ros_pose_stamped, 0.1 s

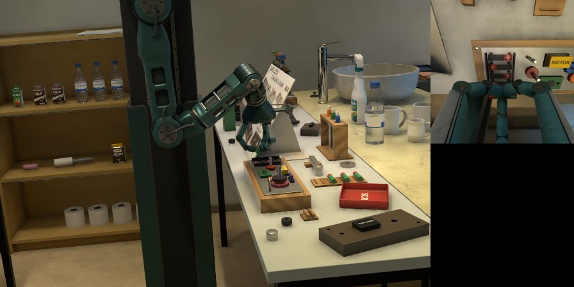R 16 274 904, 0 1 -100, 87 -49 0, 8, tips 0 -8 135, 7 4 136, -19 11 137. Base. Camera 1620 58 1373, -96 5 -26, 7 100 -7
pose: {position: {x: 0.0157, y: 0.2737, z: 0.9036}, orientation: {x: -0.864, y: -0.503, z: -0.001, w: 0.003}}
gripper: {position: 0.0083}
thumb: {thumb_x: 0.0000, thumb_y: -0.0075, thumb_z: 0.1354}
index: {index_x: 0.0066, index_y: 0.0038, index_z: 0.1363}
middle: {middle_x: -0.0193, middle_y: 0.0111, middle_z: 0.1370}
base: {forward: 0.0000, left: 0.0000, turn_left: 0.000}

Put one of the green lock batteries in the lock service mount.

pose: {position: {x: 0.0127, y: 0.2688, z: 0.8894}, orientation: {x: -0.862, y: -0.507, z: -0.001, w: 0.002}}
gripper: {position: 0.0000}
thumb: {thumb_x: 0.0000, thumb_y: -0.0038, thumb_z: 0.1327}
index: {index_x: 0.0009, index_y: 0.0003, index_z: 0.1316}
middle: {middle_x: -0.0106, middle_y: 0.0060, middle_z: 0.1322}
